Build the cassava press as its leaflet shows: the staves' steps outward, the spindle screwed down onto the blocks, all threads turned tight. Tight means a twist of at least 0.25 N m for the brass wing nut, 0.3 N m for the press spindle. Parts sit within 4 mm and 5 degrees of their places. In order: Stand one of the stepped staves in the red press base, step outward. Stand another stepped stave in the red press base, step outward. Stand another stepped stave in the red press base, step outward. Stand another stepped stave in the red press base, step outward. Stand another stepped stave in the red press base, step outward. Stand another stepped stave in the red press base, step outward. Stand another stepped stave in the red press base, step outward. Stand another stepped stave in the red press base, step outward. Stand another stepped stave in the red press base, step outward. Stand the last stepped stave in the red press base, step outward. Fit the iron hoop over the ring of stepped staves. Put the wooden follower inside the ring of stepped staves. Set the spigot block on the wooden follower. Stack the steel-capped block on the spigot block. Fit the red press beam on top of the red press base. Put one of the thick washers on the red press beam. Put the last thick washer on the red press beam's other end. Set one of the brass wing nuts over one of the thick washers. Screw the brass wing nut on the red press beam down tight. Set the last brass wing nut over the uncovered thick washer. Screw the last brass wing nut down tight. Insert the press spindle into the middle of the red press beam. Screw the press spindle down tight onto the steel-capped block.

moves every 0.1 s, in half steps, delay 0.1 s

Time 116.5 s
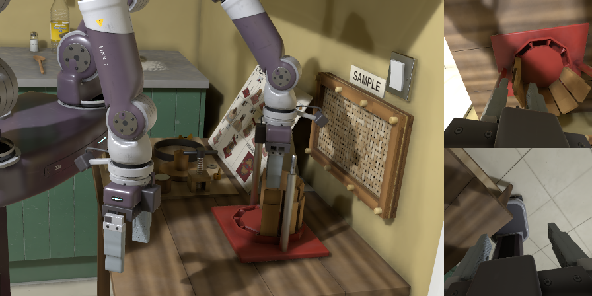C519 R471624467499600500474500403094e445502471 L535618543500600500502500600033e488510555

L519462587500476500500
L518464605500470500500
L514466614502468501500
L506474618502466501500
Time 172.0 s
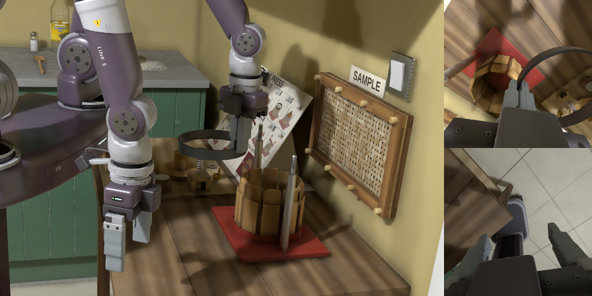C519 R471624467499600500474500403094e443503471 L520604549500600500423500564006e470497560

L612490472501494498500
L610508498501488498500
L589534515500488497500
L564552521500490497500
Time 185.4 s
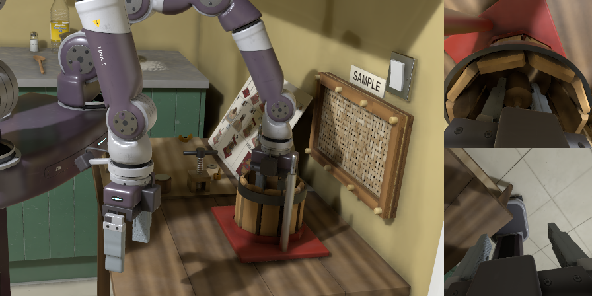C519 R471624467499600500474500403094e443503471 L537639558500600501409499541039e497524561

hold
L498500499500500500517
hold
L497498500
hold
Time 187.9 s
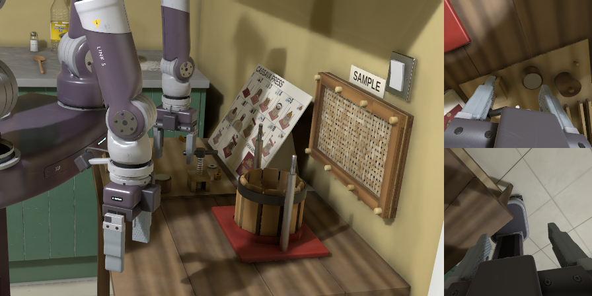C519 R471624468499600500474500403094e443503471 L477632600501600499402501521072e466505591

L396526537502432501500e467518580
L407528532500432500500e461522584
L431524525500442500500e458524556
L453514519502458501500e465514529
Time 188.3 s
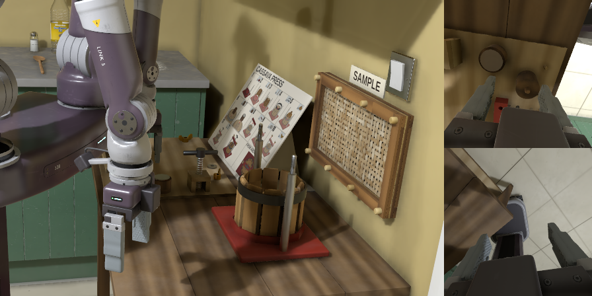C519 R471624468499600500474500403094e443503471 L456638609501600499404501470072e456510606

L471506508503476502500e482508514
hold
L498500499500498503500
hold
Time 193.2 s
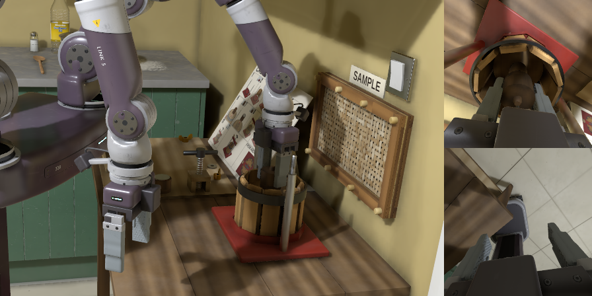C519 R471624467499600500474500403094e443503471 L537624558500600500441500581047e492513562

L502504504
L500506503501502498500
L499508502
L498508499
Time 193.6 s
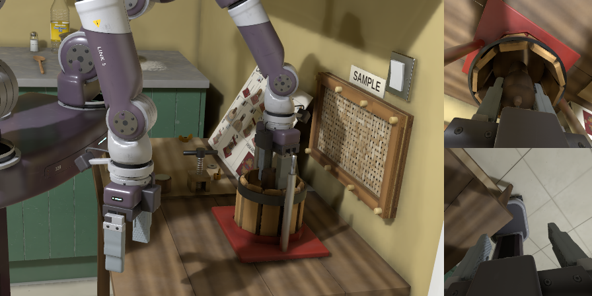C519 R471624467499600500474500403094e443503471 L537626558501600500442500581047e493514562

L500506500
L499506502
L497506500
L498506499
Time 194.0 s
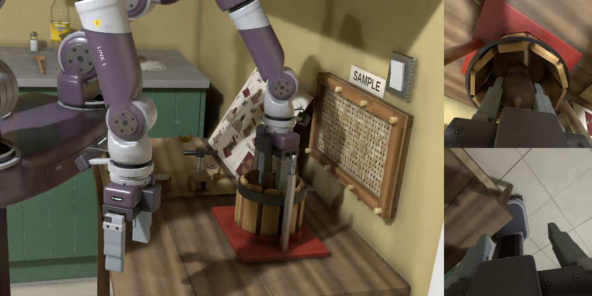C519 R471624467499600500474500403094e443503471 L537628558501600501442500581047e494515562

L498506499
L497504500
L497500500
hold
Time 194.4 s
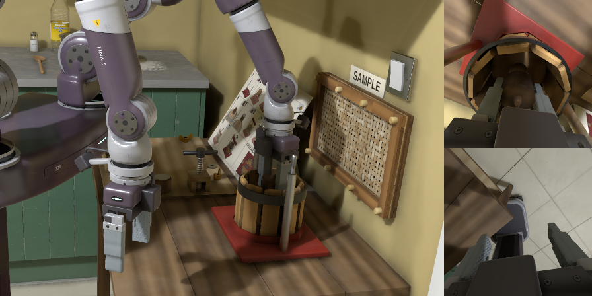C519 R471624467499600500474500403094e443503471 L537629558501600500442500581047e494516562

hold
L497500500502500501515
hold
L498500499500500500500
L498498499
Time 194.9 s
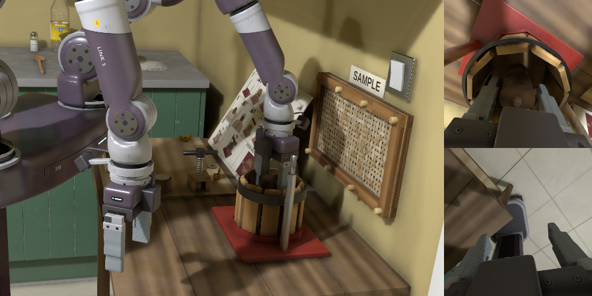C519 R471624467499600500474500403094e443503471 L537630558500600501442499581062e494517562

L497490500
L497478500
L497462500
L498444499
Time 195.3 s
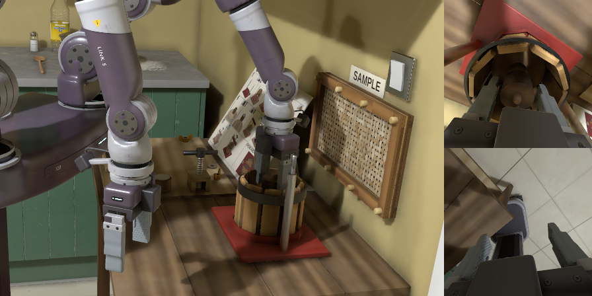C519 R471624467499600500474500403094e443503471 L537628558500600501442499581062e493515562

L496438502
L494442505
L481458515500500500510
L465484533500498500500
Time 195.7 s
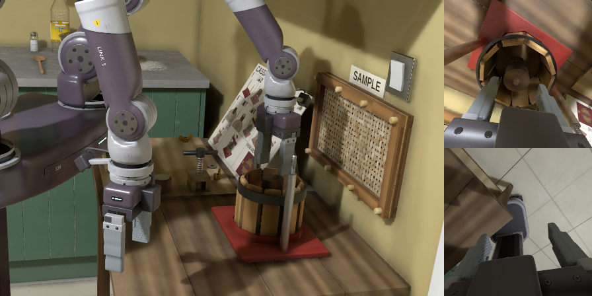C519 R471624467499600500474500403094e443503471 L537615559501600501442500581062e488508563

L447506553499496502500
L434520570499496502500
L427528580502494501500
L427530580502490501500
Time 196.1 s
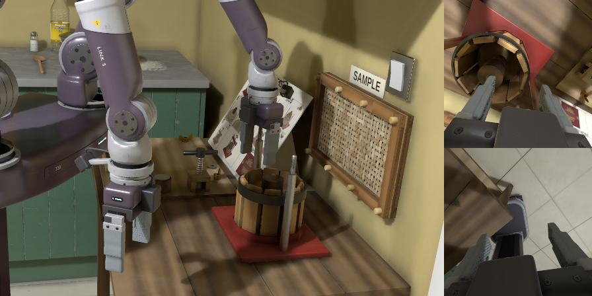C519 R471624467499600500474500403094e443503471 L526616570501600500440500580072e482503569

L423532572500484500500
L414536563500478500500
L404538553502472501500
L397540542502466501500
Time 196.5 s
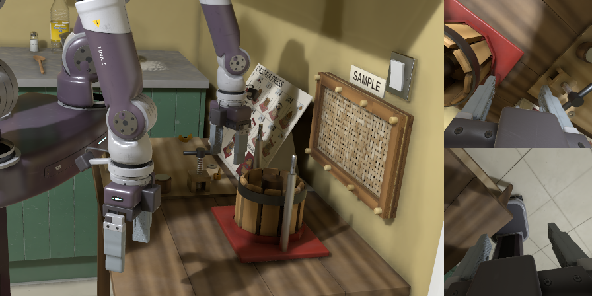C519 R471624467499600500474500403094e443503471 L510623586501600499431501572072e478503579

L395542538502462501500
L394542537502464501500
L401538538502470501500
L418532538502478501500
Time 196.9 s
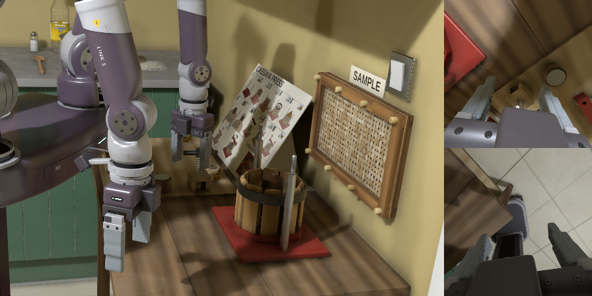C519 R471624467499600500474500403094e443503471 L487633596500600500414500551072e474507589

L439524534500486500500
L461514528
L480506520503498500500
L493502510
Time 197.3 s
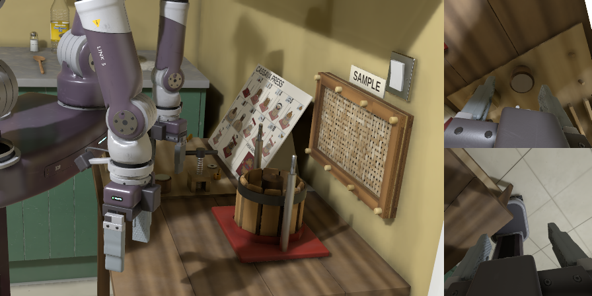C519 R471624468499600500474500403094e443503471 L473639603501600499409501541072e469512600

hold
hold
hold
hold
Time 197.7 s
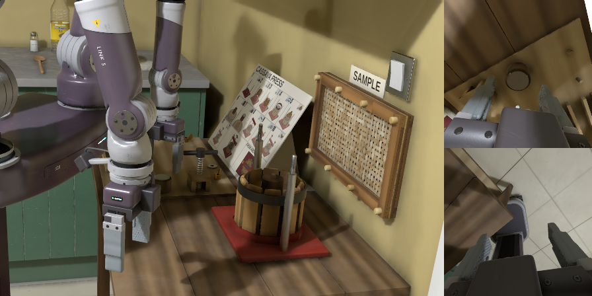C519 R471624468499600500474500403094e443503471 L472639605500600500409500541072e467512600

L498510499
L498524499499500502500
L500536500
L500542500
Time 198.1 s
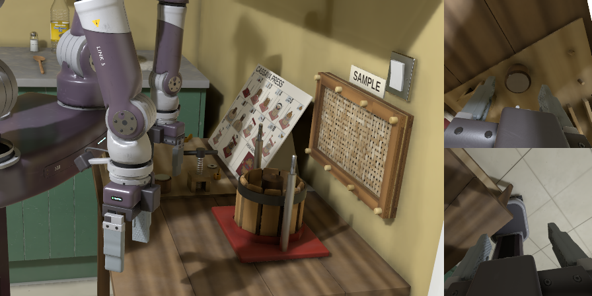C519 R471624467499600500474500403094e443503471 L472642605500600500409500541072e469515602

L498536499
L498526499
L498514499
L498504499501500498460
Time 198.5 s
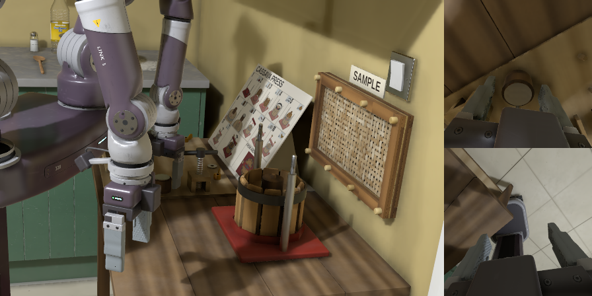C519 R471624468499600500474500403094e443503471 L472650605499600500409500541072e473523605

L498498499501500498460
L498498499500500500460
L498498499500500500490
L500496500500500500490
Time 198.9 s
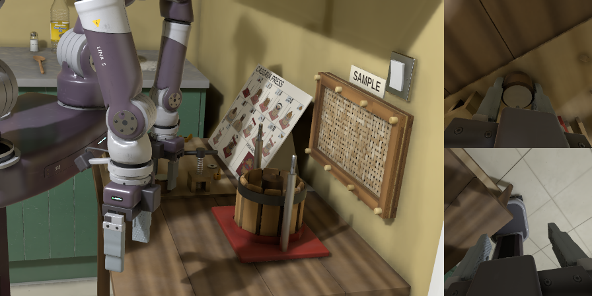C519 R471624468499600500474500403094e443503471 L472651605500600500409500541046e473524606

L498482499500500500490
L500468497
L503464490500504500500
L510464480500510500500
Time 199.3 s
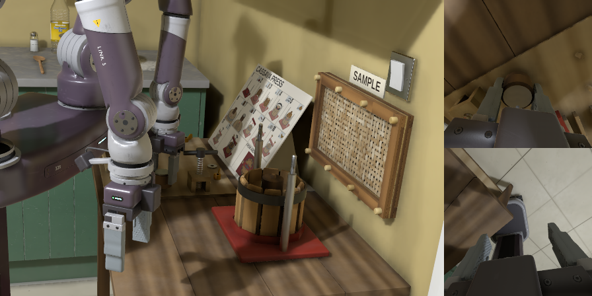C519 R471624468499600500474500403094e443503471 L472647605500600500409500541046e472520604

L527470458500522500500
Re498500499 L543476434499534502500e539478439
L554474416498544499500
L563470405498552499500
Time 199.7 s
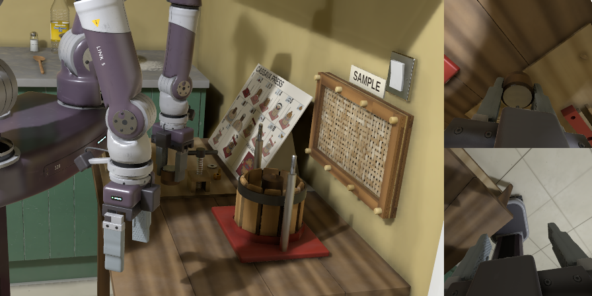C519 R471624468499600500474500403094e443503471 L480640593499600501419499559046e476514593

L562466399498554499500
L558466398500552500500
L556464397500548500500
L557458392498546499500
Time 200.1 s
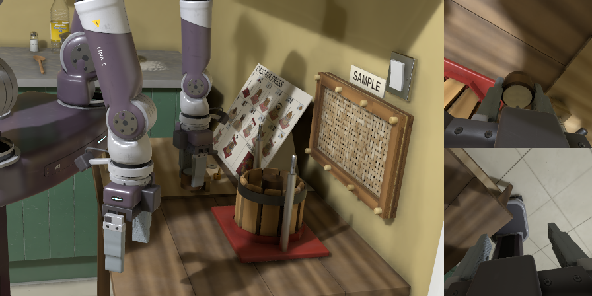C519 R471624467499600500474500403094e443503471 L493633571500600501448499586046e478508572

L556452394497544500500
L560448402497538500500
L571444423497530500500
L583444450497520500500
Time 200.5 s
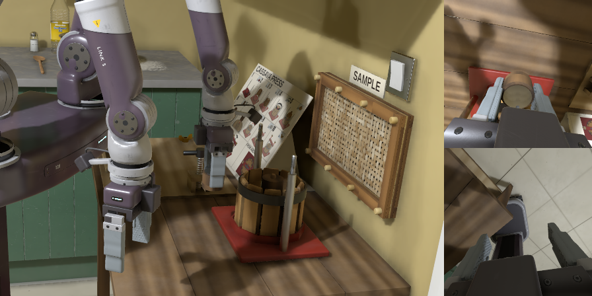C519 R471624467499600500474500403094e443503471 L506622549500600501477499597046e476503557

L594458492498506499500
L598472530498494499500
L588484552498488499500
L571492559501488498500
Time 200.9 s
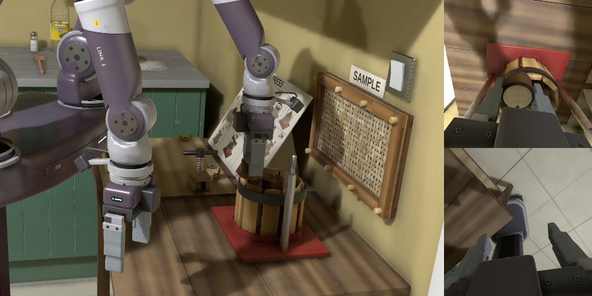C519 R471624467499600500474500403094e443503471 L527614549499600499479500598046e481503557

L546498548502492497500
L527504531502494497500
L511504516501496498500
hold
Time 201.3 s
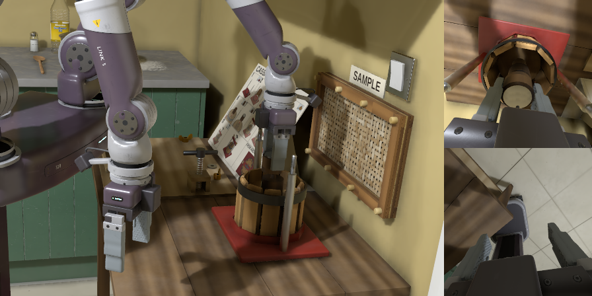C519 R471624467499600500474500403094e443503471 L537615557500600500473500596046e487507562

hold
hold
L499500502
L502504504
L503506502
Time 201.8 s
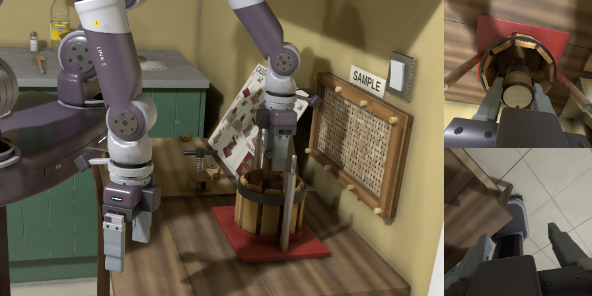C519 R471624467499600500474500403094e443503471 L537615558500600500473500596046e487508562

L502508501
L499510502
L497508500
L497508500
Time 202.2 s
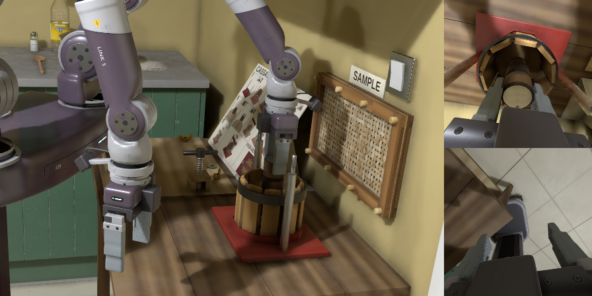C519 R471624467499600500474500403094e443503471 L537617558500600500473500596046e489509563

L497508500
L498506499
L498502499
hold
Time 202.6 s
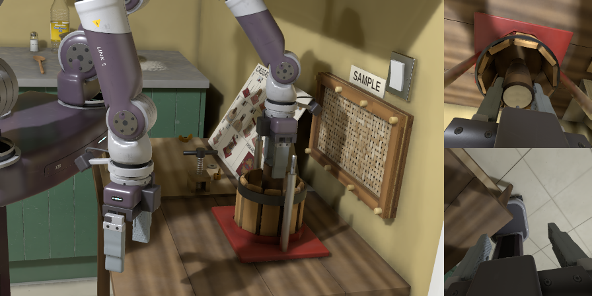C519 R471624467499600500474500403094e443503471 L537619558500600500473500596046e490511562

hold
hold
L497500500500500500516
hold
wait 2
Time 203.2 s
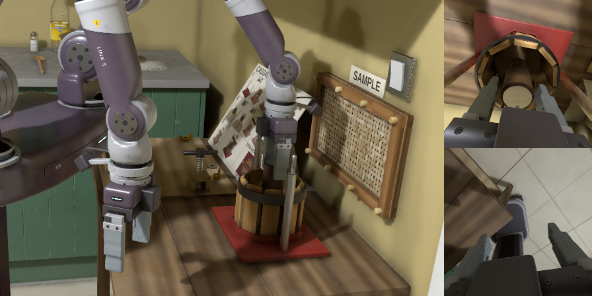C519 R471624467499600500474500403094e443503471 L537619558500600500473500596062e490511562

L498496499
L498484499
L497468500
L497448500
L497434500
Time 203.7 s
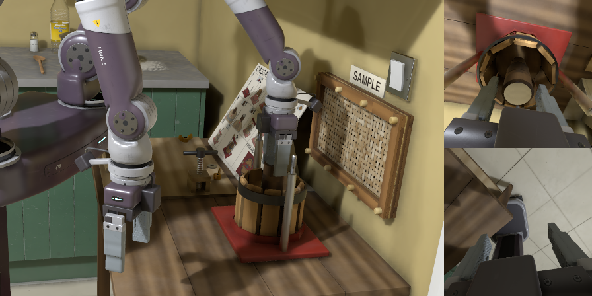C519 R471624467499600500474500403094e443503471 L537616558500600500473500596062e488509563

L502440511502496501500
L506460525500494503500
L514484551499490502500
L519506577500486500482
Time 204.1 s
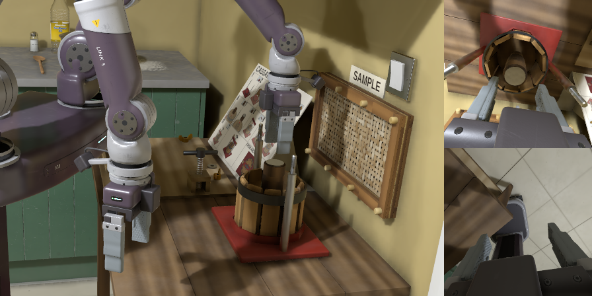C519 R471624467499600500474500403094e443503471 L538604561500600500471500596062e484503564

L514520594500482500500
L503526598500478500500
L476532600501472498500
L451538601501468498500
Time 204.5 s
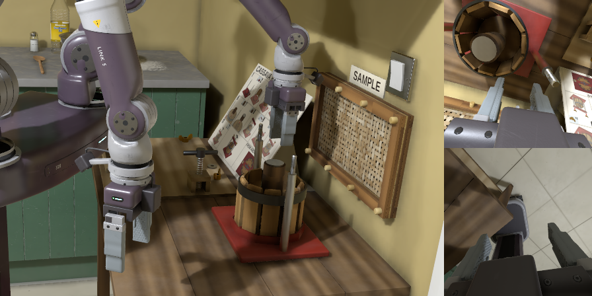C519 R471624467499600500474500403094e443503471 L542608580499600499458501591044e487507574

L430536592503464500500
L414536583503462500500
L406532577503458500500
L403530574503456500500
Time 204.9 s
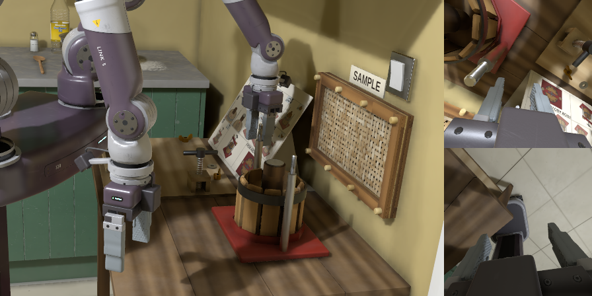C519 R471624468499600500474500403094e443503471 L528616601500600499436501576044e483507585

L400526575502452501500
L400524572502450501500
L402524569502450501500
L406524567502452501500
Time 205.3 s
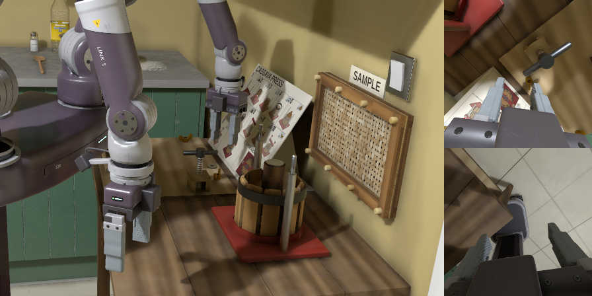C519 R471624468499600500474500403094e443503471 L507623618500600499413501549044e475507596

L405528566502452501500
L402532566503454500500
L399534566502456501500
L399532566503458502500
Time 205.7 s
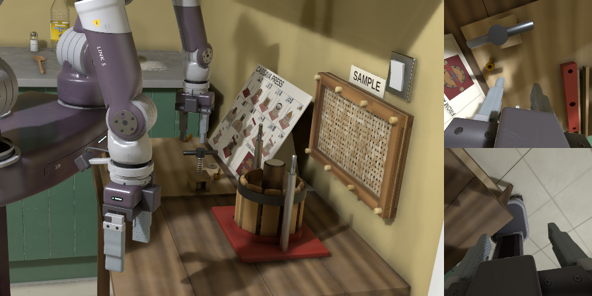C519 R471624468499600500474500403094e443503471 L487629633501600499401501514044e466510609

L396530567503462502500
L398526568502466501500
L408522561502472501500
L420518552503480502500
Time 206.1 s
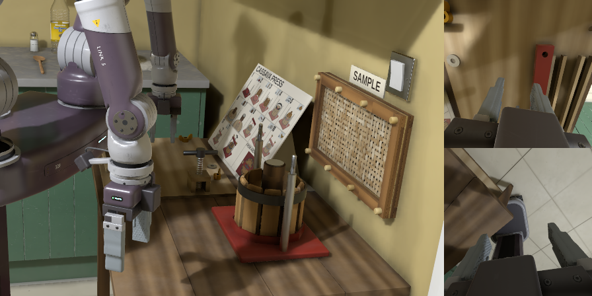C519 R471624468499600500474500403094e443503471 L465636649501600499401501485044e454515621

L439510537503486502500
L460504522502490501500
L482502511
hold
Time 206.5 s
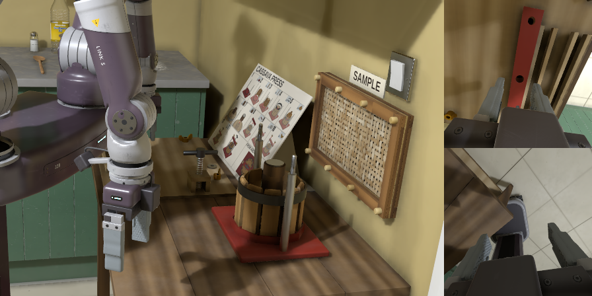C519 R471624468499600500474500403094e443503471 L452639658501600500404501473044e445519627

hold
hold
L498498499
hold
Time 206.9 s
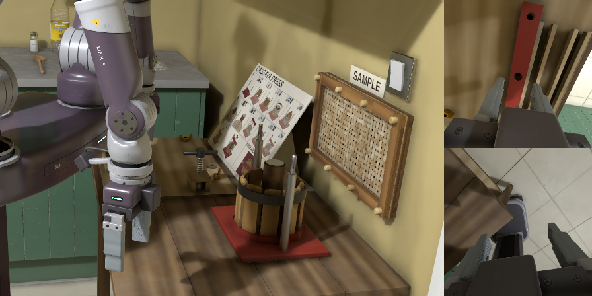C519 R471624468499600500474500403094e443503471 L451640659501600500404501473044e445520627

Re489506502 L498502499e500508493
L500510497500500503500e500514497
L500520497e504518508
L500532500500498500500
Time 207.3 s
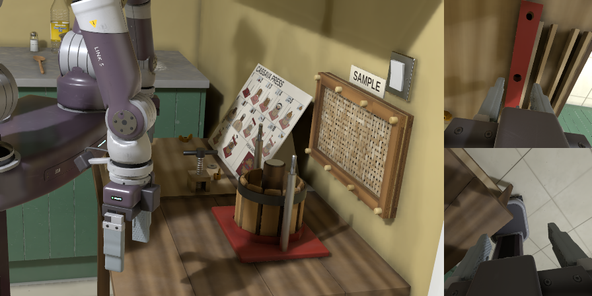C519 R471623468499600500474500403094e441503472 L451641659500600500404500473044e445521627

L500536500500498500500
L498528499
L500518497
L500510497
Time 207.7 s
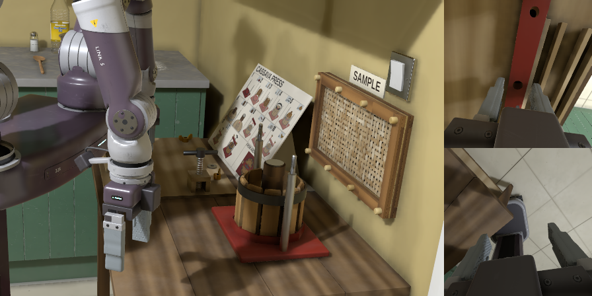C519 R471624468499600500474500403094e441503472 L451649659500600500404499472044e446527630

L498506499
L498504499
L500502500
hold
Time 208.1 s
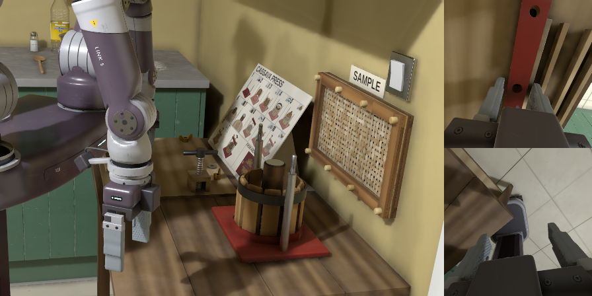C519 R471624468499600500474500403094e442503472 L451650659500600500404500472044e446528631

hold
L500498497500500500460
L500498497500500500460
L500498497500500500468
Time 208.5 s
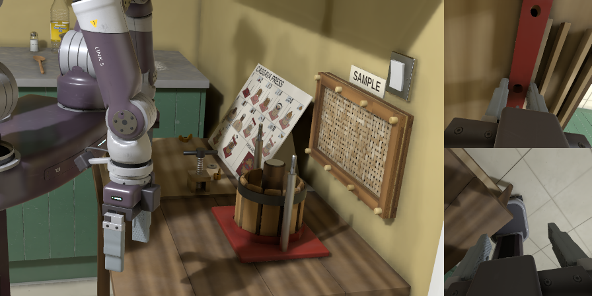C519 R471624468499600500474500403094e442503472 L451651659499600500404499472032e446529631

hold
L501498498
L514498498
L530498500
L540498500
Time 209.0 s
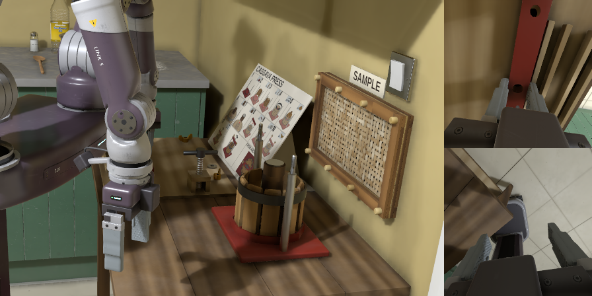C519 R470624468499600500474500403094e442503472 L453650659499600500404499472032e447529631

L540498500
L526498499
hold
hold
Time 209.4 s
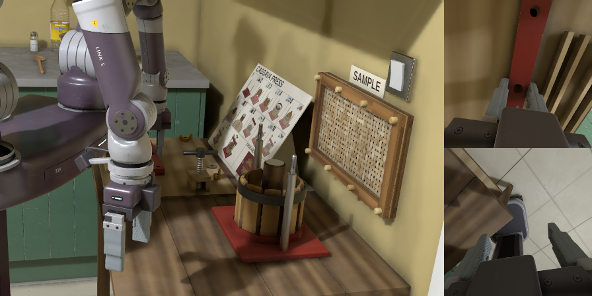C519 R471624468499600500474500403094e441503472 L460651659500600500404500472032e451529630

hold
L498498499502500501512
hold
hold
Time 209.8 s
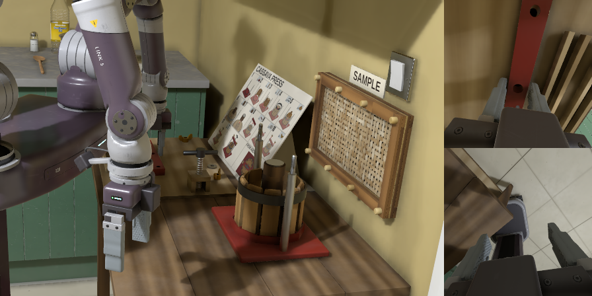C519 R471624468499600500474500403094e442503472 L460650659499600500404499472044e452529630

hold
L500498497
L500490497
L500480497500500497500
L498468499
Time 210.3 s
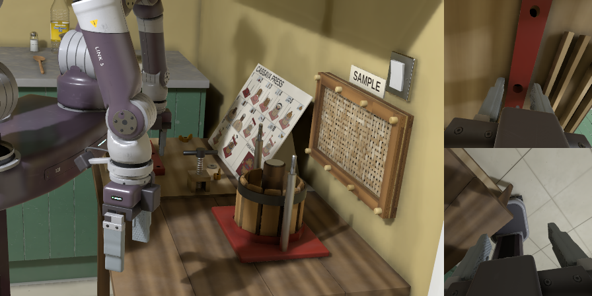C519 R471624468499600500474500403094e442503472 L460650659499600501404499472044e452529630

L498460499500502500508
L500470497
L500486497
hold
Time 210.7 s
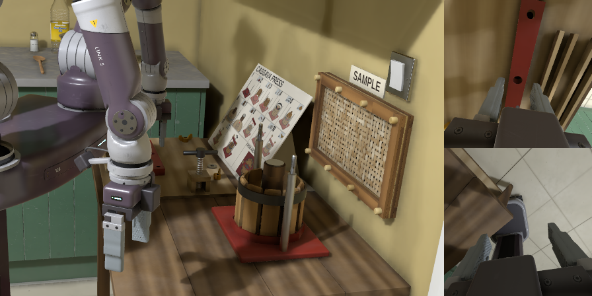C519 R471624468499600500474500403094e442503472 L460643658500600500404500473044e451523627

hold
hold
hold
hold
hold
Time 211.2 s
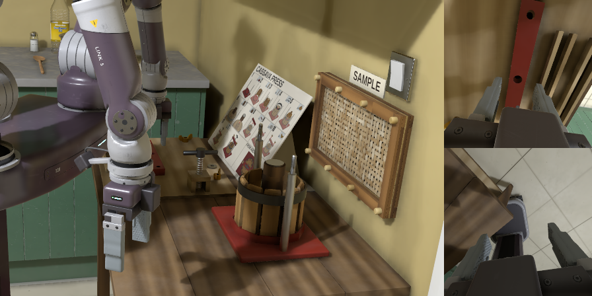C519 R471624468499600500474500403094e442503472 L460643659500600500404500473052e451523627

L501508498
L501520498501498498500
L501532498
L500538497498498499500
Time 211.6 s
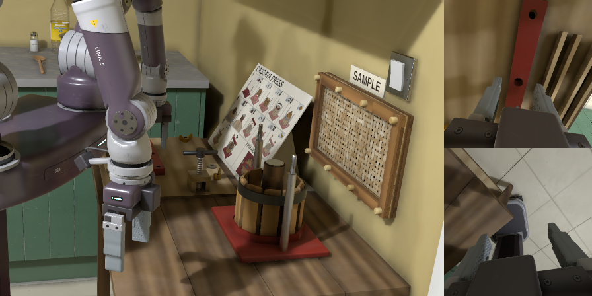C519 R471624468499600500474500403094e441503472 L460646659500600501404501472052e451525628

L498534499
L498524499
L500514497
L500508497502500501460
